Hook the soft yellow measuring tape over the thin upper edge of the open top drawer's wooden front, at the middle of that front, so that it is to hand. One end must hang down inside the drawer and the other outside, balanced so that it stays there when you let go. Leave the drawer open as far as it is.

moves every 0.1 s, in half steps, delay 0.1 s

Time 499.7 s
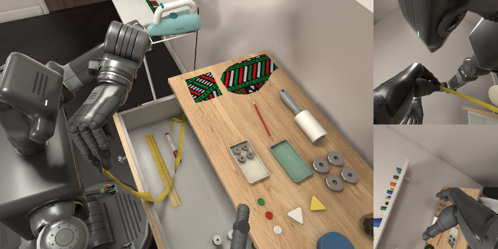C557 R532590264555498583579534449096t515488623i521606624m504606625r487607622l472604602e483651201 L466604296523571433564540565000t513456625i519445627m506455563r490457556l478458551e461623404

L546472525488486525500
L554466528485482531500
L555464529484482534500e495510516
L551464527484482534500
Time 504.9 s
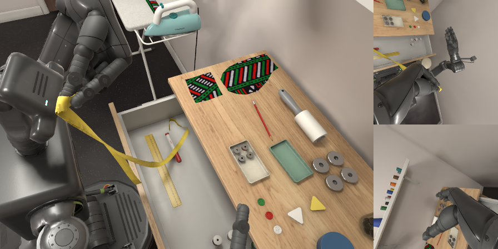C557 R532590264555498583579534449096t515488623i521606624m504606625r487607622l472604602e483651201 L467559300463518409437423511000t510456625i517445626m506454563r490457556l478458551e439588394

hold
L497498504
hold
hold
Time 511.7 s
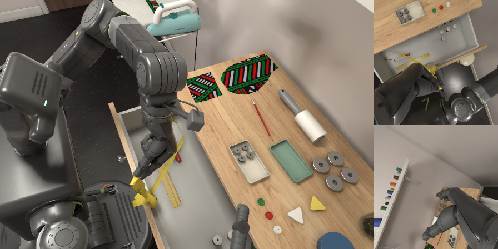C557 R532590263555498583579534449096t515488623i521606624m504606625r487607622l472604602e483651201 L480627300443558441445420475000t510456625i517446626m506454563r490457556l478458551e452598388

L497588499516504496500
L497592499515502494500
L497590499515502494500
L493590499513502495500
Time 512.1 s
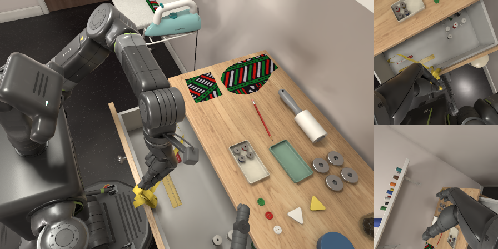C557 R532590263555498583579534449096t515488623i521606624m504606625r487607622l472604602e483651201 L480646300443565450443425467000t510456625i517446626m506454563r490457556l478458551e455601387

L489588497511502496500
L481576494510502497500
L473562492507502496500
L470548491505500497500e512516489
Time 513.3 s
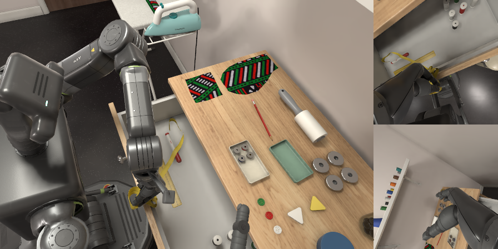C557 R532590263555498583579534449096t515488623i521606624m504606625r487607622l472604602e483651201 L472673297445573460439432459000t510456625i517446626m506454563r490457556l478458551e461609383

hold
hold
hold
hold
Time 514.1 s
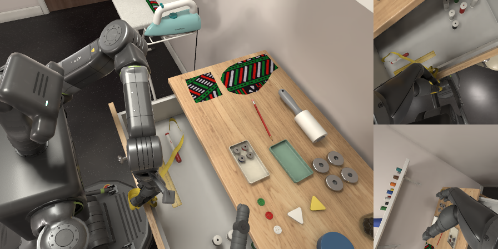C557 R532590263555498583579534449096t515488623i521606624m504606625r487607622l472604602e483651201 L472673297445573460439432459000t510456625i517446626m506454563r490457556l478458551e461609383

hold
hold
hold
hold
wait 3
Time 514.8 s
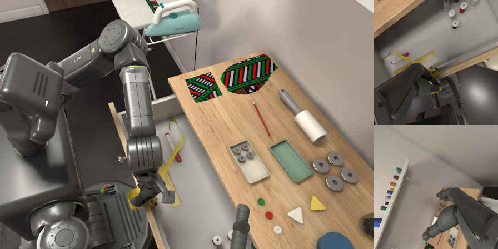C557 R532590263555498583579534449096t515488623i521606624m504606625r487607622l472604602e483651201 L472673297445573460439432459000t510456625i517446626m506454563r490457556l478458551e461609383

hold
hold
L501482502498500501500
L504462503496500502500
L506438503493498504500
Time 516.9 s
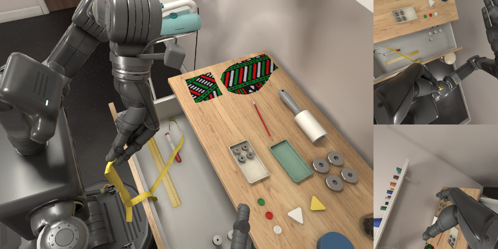C557 R532590264555498583579534449096t515488623i521606624m504606625r487607622l472604602e484651202 L472595296449542425446417491000t510456625i517446626m506454563r490457556l478458551e447593390

L480412497476492493500
L483424498478492494500
L486436499481494494500e502500495
L488446500484494495500e505502493
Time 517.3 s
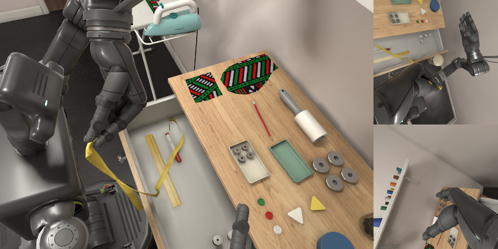C557 R532590264555498583579534449096t515488623i521606624m504606625r487607622l472604602e484651202 L469577295456531416442419501000t510456625i517446626m506454563r490457556l478458551e443589390

L490458499487496498500e501498493
L493474499e495494496
hold
hold
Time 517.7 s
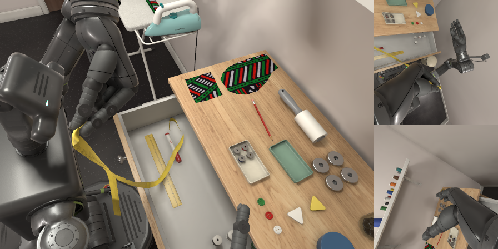C557 R532590263555498583579534449096t515488623i521606624m504606625r487607622l472604602e484651202 L468568294459524412440420506000t510456625i517446626m506454563r490457556l478458551e443589390

L499500503
hold
hold
hold
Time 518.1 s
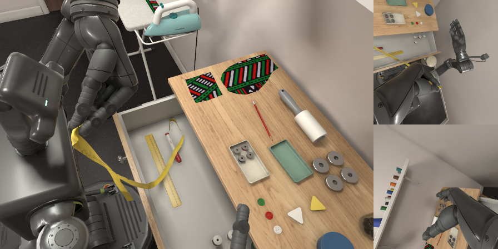C557 R532590264555498583579534449096t515488623i521606624m504606625r487607622l472604602e484651202 L468568295459524412440420506000t510456625i517446626m506454563r490457556l478458551e443589390

hold
hold
hold
hold
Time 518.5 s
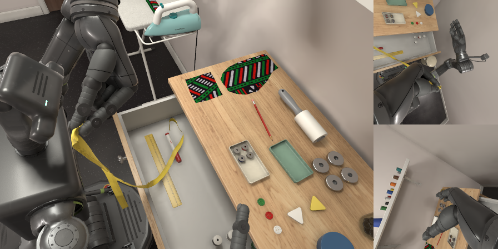C557 R532590263555498583579534449096t515488623i521606624m504606625r487607622l472604602e484651202 L468568295459524412440420506000t510456625i517446626m506454563r490457556l478458551e443589390

hold
hold
hold
hold
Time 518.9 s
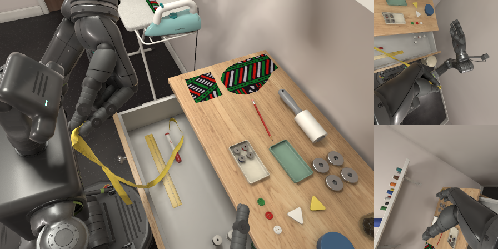C557 R532590263555498583579534449096t515488623i521606624m504606625r487607622l472604602e484651202 L468568295459524412440420506000t510456625i517446626m506454563r490457556l478458551e443589390

hold
hold
hold
hold
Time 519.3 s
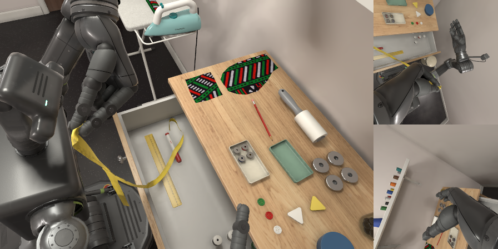C557 R532590263555498583579534449096t515488623i521606624m504606625r487607622l472604602e484651202 L468568295459524412440420506000t510456625i517446626m506454563r490457556l478458551e443589390

hold
hold
hold
hold
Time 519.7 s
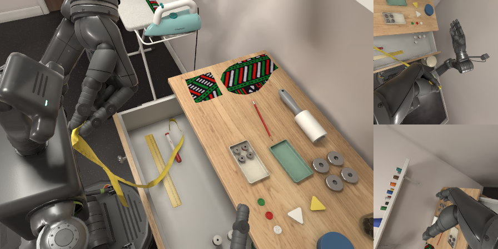C557 R532590263555498583579534449096t515488623i521606624m504606625r487607622l472604602e484651202 L468568295459524412440420506000t510456625i517446626m506454563r490457556l478458551e443589390

hold
hold
hold
hold
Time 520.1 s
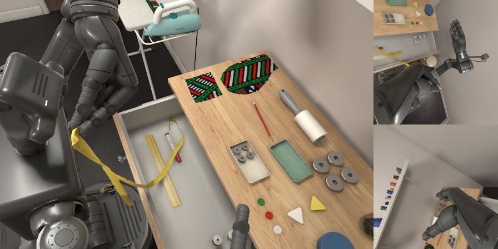C557 R532590263555498583579534449096t515488623i521606624m504606625r487607622l472604602e484651202 L468568295459524412440420506000t510456625i517446626m506454563r490457556l478458551e443589390

hold
hold
hold
hold
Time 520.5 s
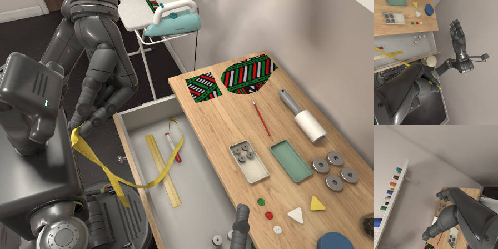C557 R532590263555498583579534449096t515488623i521606624m504606625r487607622l472604602e484651202 L468568295459524412440420506000t510456625i517446626m506454563r490457556l478458551e443589390

hold
hold
hold
hold
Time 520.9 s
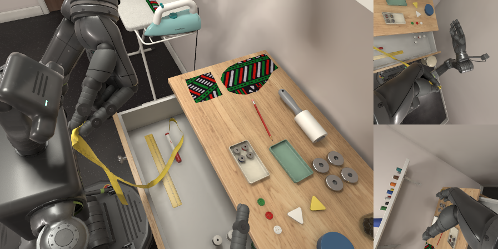C557 R532590263555498583579534449096t515488623i521606624m504606625r487607622l472604602e484651202 L468568295459524412440420506000t510456625i517446626m506454563r490457556l478458551e443589390

hold
hold
hold
hold
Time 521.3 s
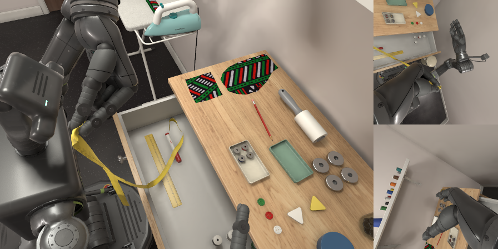C557 R532590263555498583579534449096t515488623i521606624m504606625r487607622l472604602e484651202 L468568295459524412440420506000t510456625i517446626m506454563r490457556l478458551e443589390

hold
hold
hold
hold
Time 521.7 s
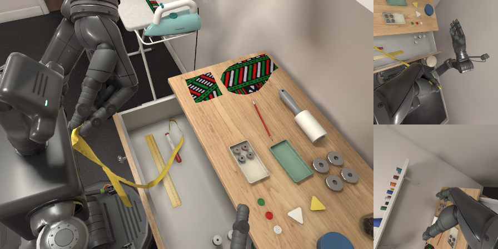C557 R532590263555498583579534449096t515488623i521606624m504606625r487607622l472604602e484651202 L468568295459524412440420506000t510456625i517446626m506454563r490457556l478458551e443589390

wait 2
L498518501504502500500
L499538503508502502500
L501560502514504504500
L502570504517506507500
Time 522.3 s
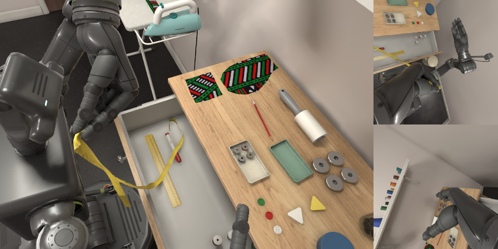C557 R532590263555498583579534449096t515488623i521606624m504606625r487607622l472604602e484651202 L468572294458526413440420504000t510456625i517446626m506454563r490457556l478458551e444590390

L502582504520508507500
L504590503520508507500e521522505
L504594503522508506500
L505594504523510505500
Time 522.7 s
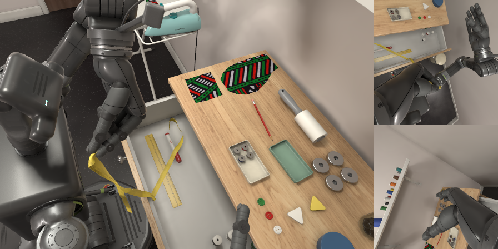C557 R532590263555498583579534449096t515488623i521606624m504606625r487607622l472604602e484651202 L469588295453535419444417497000t510456625i517446626m506454563r490457556l478458551e448595392

L506596503525510504500
L509596504526510502500
L509594504525508500500e515512490
L509594504525508500500e499494489
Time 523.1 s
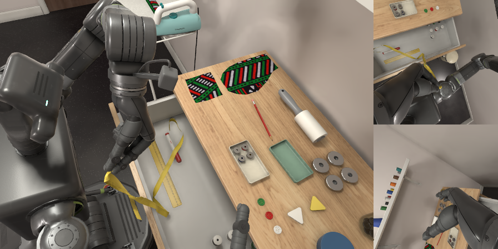C557 R532590264555498583579534449096t515488623i521606624m504606625r487607622l472604602e484651202 L470608296446545429446417487000t510456625i517446626m506454563r490457556l478458551e453600392

L507594505524506498500e484474484
L510594506526506497500e479468478
L511592508523504496500e491482475
L514596508523504496500
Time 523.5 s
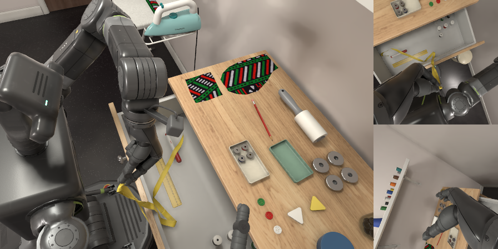C557 R532590264555498583579534449096t515488623i521606624m504606625r487607622l472604602e484651202 L472627297443557440445420476000t510456625i517446626m506454563r490457556l478458551e451597390

L514596508520504496500
L514594508519504494500
L507596505518502495500
L499594503515502494500
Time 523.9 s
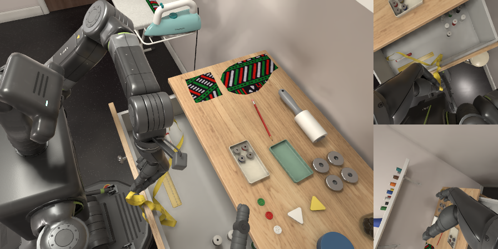C557 R532590264555498583579534449096t515488623i521606624m504606625r487607622l472604602e484651202 L475647298443566451442425466000t510456625i517446626m506454563r490457556l478458551e454599386

L493586499511502496500
L488572500509502495500e527534492
L488556500e525534495
L487546498504500498500
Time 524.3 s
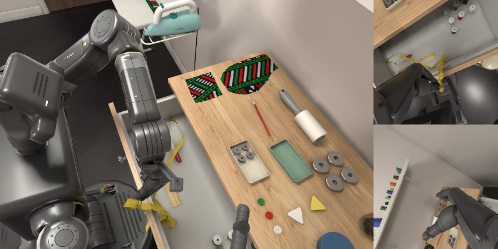C557 R532590263555498583579534449096t515488623i521606624m504606625r487607622l472604602e484651202 L475665299444571458440430461000t510456625i517446626m506454563r490457556l478458551e458604384

L490536499504500498500
L490526499e511516492
L493512499502500499500e510514497
hold
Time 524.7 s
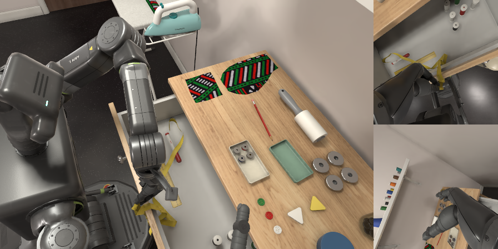C557 R532590263555498583579534449096t515488623i521606624m504606625r487607622l472604602e484651202 L473673298445573459439432460000t510456625i517446626m506454563r490457556l478458551e461608383

hold
hold
hold
hold
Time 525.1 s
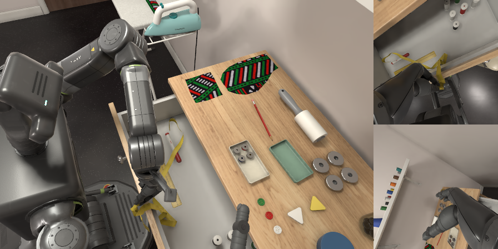C557 R532590263555498583579534449096t515488623i521606624m504606625r487607622l472604602e484651202 L473673298445573460439432460000t510456625i517446626m506454563r490457556l478458551e461609383

hold
hold
hold
hold
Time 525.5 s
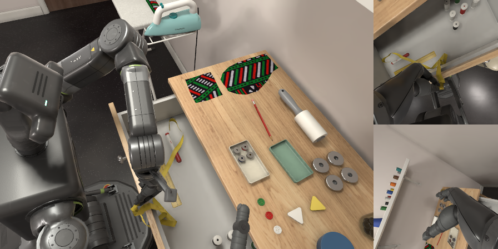C557 R532590263555498583579534449096t515488623i521606624m504606625r487607622l472604602e484651202 L473673298445573460439432460000t510456625i517446626m506454563r490457556l478458551e461609383

hold
hold
hold
hold
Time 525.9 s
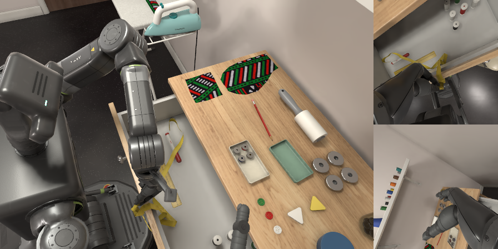C557 R532590263555498583579534449096t515488623i521606624m504606625r487607622l472604602e484651202 L473673298445573460439432460000t510456625i517446626m506454563r490457556l478458551e461609383

hold
hold
hold
hold
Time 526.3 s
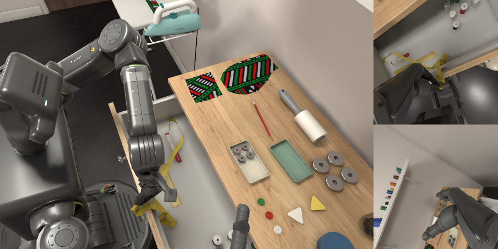C557 R532590263555498583579534449096t515488623i521606624m504606625r487607622l472604602e484651202 L473673298445573460439432460000t510456625i517446626m506454563r490457556l478458551e461609383

hold
hold
hold
hold
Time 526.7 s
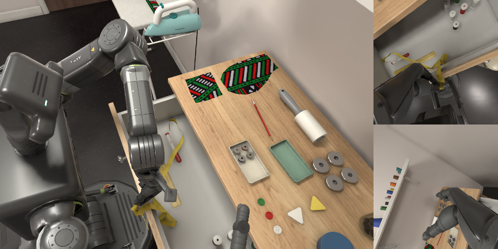C557 R532590263555498583579534449096t515488623i521606624m504606625r487607622l472604602e484651202 L473673298445573460439432460000t510456625i517446626m506454563r490457556l478458551e461609383

hold
hold
hold
hold
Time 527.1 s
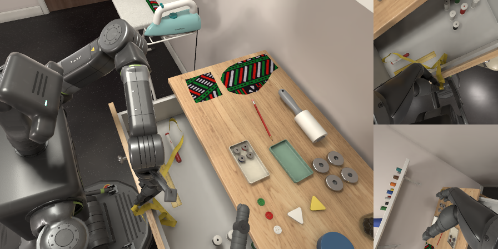C557 R532590263555498583579534449096t515488623i521606624m504606625r487607622l472604602e484651202 L473673298445573460439432460000t510456625i517446626m506454563r490457556l478458551e461609383

hold
hold
hold
hold
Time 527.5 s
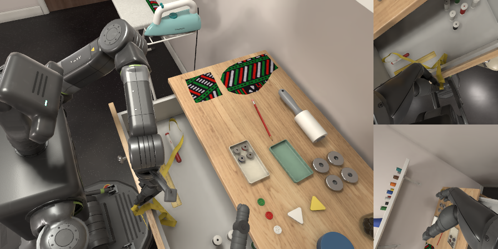C557 R532590263555498583579534449096t515488623i521606624m504606625r487607622l472604602e484651202 L473673298445573460439432460000t510456625i517446626m506454563r490457556l478458551e461609383

hold
hold
hold
hold
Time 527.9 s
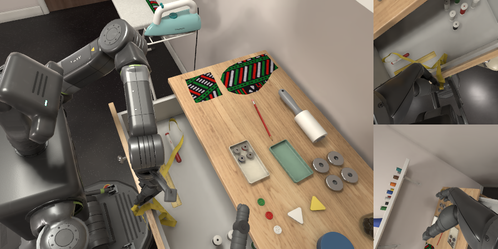C557 R532590263555498583579534449096t515488623i521606624m504606625r487607622l472604602e484651202 L473673298445573460439432460000t510456625i517446626m506454563r490457556l478458551e461609383

hold
hold
hold
hold
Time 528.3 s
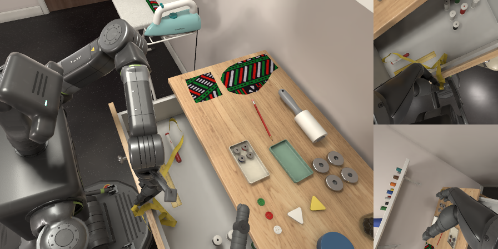C557 R532590263555498583579534449096t515488623i521606624m504606625r487607622l472604602e484651202 L473673298445573460439432460000t510456625i517446626m506454563r490457556l478458551e461609383

hold
hold
Lt506483494i502516494
Lt505498499i500502498m500500502r500502502l501501502
